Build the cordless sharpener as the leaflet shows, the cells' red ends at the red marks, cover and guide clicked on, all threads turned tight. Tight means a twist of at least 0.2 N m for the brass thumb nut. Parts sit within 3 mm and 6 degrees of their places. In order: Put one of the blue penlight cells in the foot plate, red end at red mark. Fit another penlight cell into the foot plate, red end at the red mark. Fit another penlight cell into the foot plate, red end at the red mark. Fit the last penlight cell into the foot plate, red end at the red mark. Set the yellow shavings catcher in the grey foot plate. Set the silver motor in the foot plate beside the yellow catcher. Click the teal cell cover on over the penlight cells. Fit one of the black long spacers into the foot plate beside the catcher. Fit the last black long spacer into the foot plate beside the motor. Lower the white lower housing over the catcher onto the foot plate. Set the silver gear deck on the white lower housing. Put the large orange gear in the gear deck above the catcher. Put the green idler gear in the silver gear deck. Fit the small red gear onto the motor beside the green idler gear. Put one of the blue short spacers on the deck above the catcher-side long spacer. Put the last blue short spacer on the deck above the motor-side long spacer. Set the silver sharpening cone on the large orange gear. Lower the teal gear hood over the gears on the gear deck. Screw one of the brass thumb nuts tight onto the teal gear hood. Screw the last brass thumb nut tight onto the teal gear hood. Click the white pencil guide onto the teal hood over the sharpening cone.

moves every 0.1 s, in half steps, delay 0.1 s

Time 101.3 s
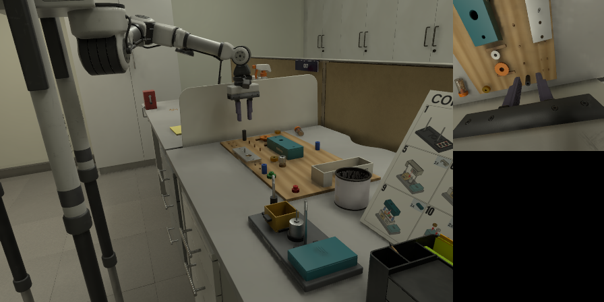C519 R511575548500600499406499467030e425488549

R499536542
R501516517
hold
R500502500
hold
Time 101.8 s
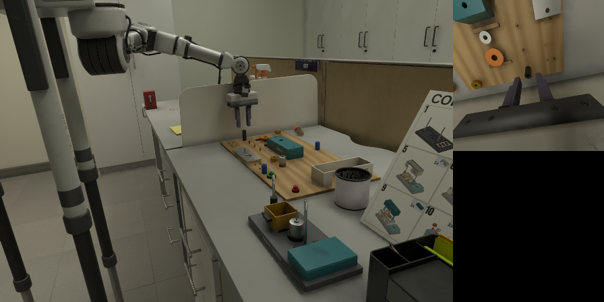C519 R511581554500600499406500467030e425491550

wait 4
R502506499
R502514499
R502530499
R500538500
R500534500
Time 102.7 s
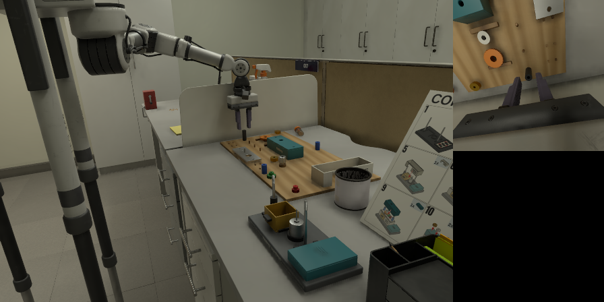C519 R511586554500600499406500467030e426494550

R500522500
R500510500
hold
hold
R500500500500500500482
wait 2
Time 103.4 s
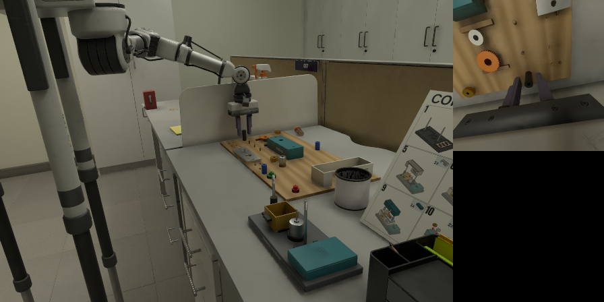C519 R511589554500600500406500467030e427496550

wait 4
R500500500500500500496
hold
hold
R500492500
R500478500
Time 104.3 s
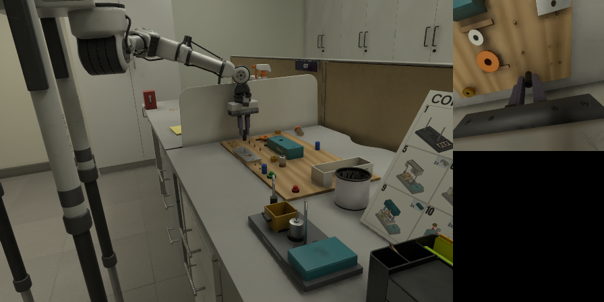C519 R511588554500600500406500467015e427496550

R500452500
R500426496
R502410480
R504406459
R509420426
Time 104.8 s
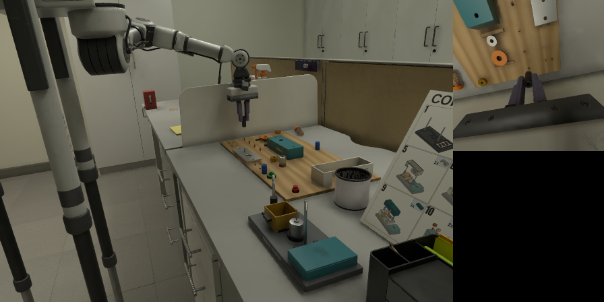C519 R511569550500600500406500467015e424484549

R511442399
R514468381
R513488374
R514498372
R515500374
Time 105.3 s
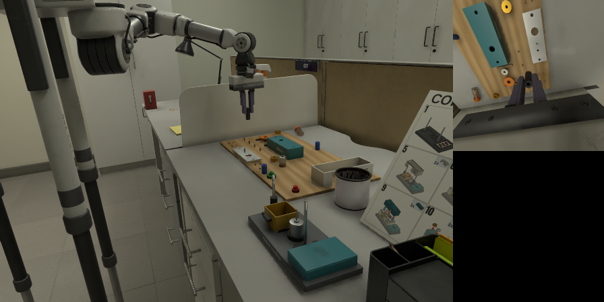C519 R515561519500600500406500467015e432476546

R515500374
R515502374
R512502373
R512500373
R515498374
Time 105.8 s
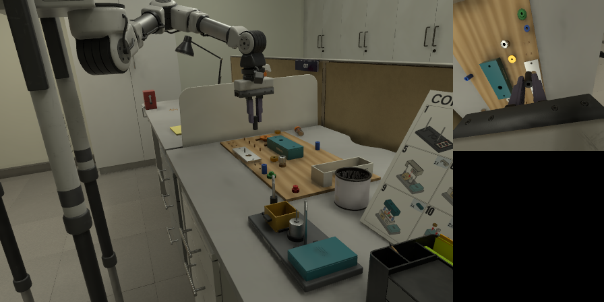C519 R518561485499600500406499467015e453474541

R515500374
R515500374
R515500374
R514500372
R512500373
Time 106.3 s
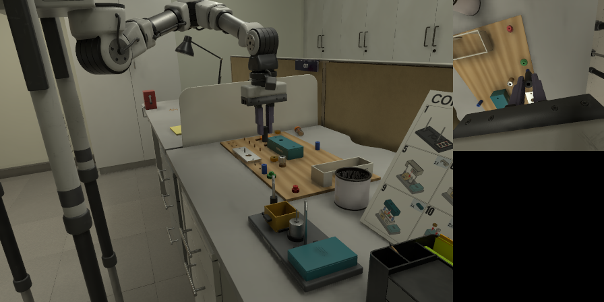C519 R522561451499600500406499467015e479475526

R513500374
R513500374
R513500374
R514500372
R515500374
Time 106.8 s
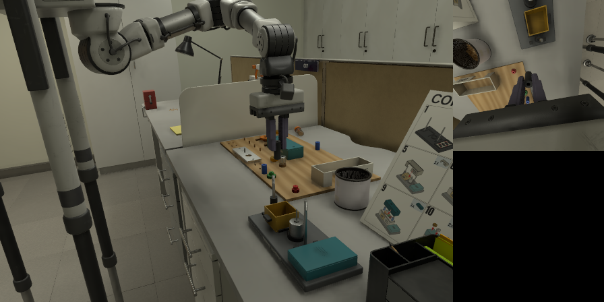C519 R526561418499600500406499467015e500477501

R513500374
R513498374
R514498376
R513500390
R510500408
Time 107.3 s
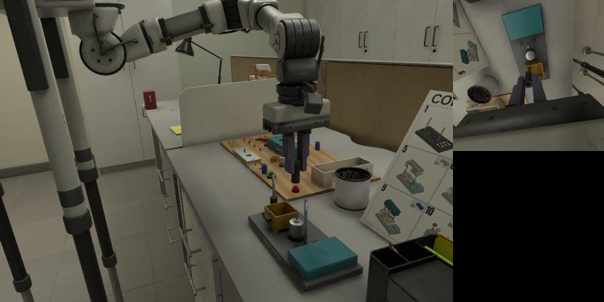C519 R529561385499600501406499467015e510482471

R507500440
R503500471
R502500490
R501500497
hold
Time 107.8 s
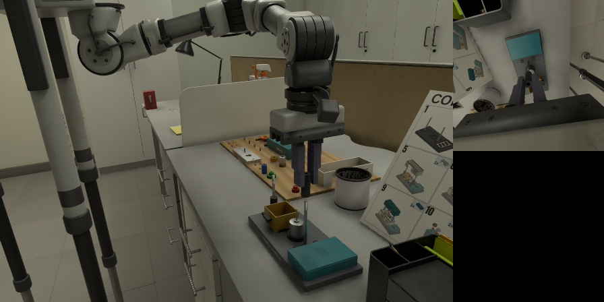C519 R530561377499600500406500467015e511483463

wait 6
R500502500
R500506500
R500508500
R500510500
R500510500
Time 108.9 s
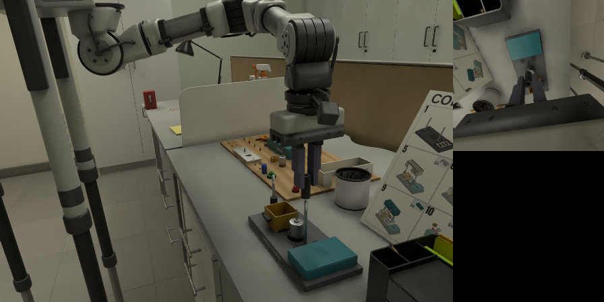C519 R530562377499600500406500467015e511484463

R500510500
R500510500
R500510500
R500508500
R500508500
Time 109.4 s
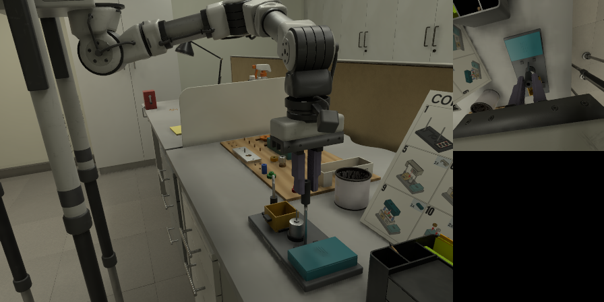C519 R530565377499600500406499467015e512485463

R500508500
R500510500
R500510500
R500510500
R500508500
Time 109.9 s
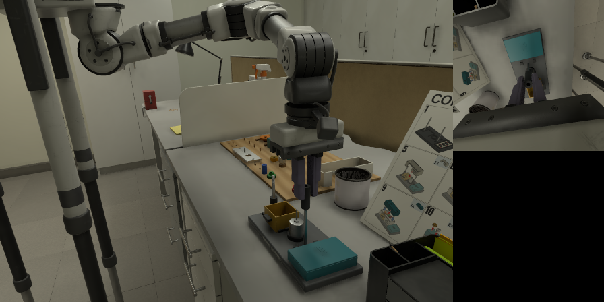C519 R530568377499600500406500467015e512487463

R500508500
R500508500
hold
hold
hold
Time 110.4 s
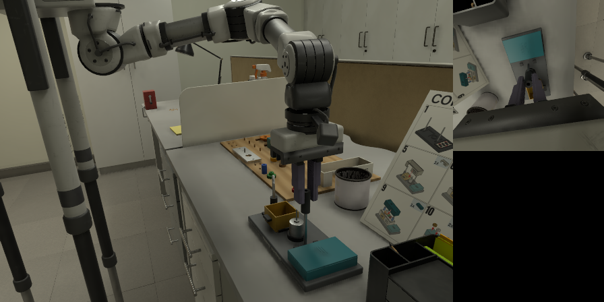C519 R530569377499600500406500467015e512487462

R500506500
R500516500
R500538500
R500556500
R500566500
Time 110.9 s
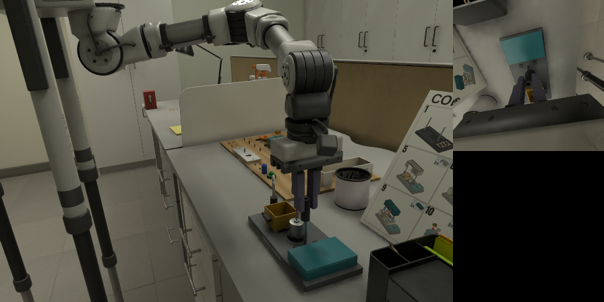C519 R530577377499600500406500467015e513491461

R500564500
R500548500
R500526500
R500510500
hold
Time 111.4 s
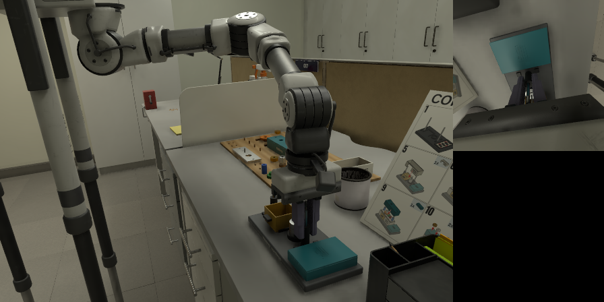C519 R530587377499600500406500467015e513497460

hold
hold
hold
R500500500500498500510
R500500500500498500507
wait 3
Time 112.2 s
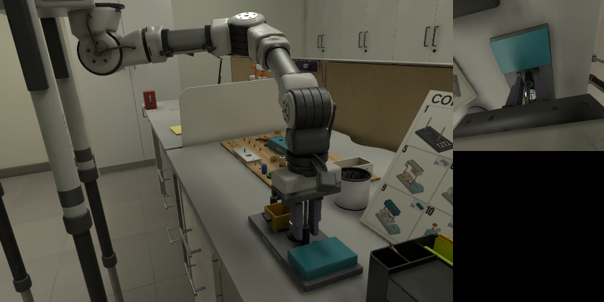C519 R530587377499600500406500466025e513497460

hold
R500496500
R500488500
R501468502
R501442502
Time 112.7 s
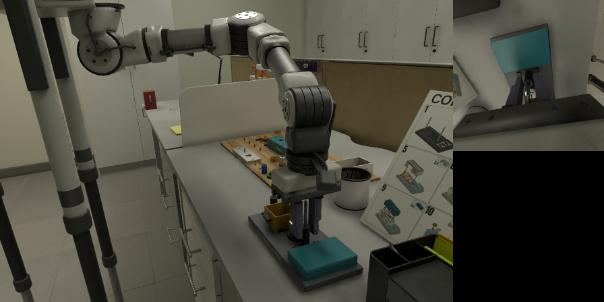C519 R530584377499600500406500466022e513495461

R500422500
R500412500
R505424507500496500500
R511446521500490500500
R525472543501476502540
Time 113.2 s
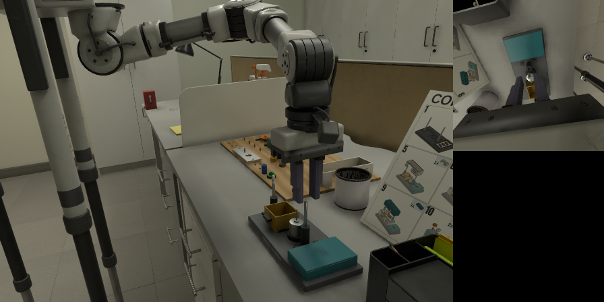C519 R531566378500600500407500464022e511485465

R543488569500460500540
R556498589500448500540
R561500600500442500540
R565500605500438500535
R566500607500438500500
